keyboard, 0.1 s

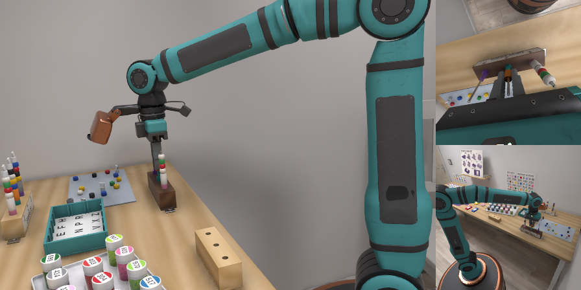R -173 285 938, 0 100 0, 33 0 -94, 15. Base. Camera 379, -1 25 97, 100 6 0

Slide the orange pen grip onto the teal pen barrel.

> f5 w1 x4
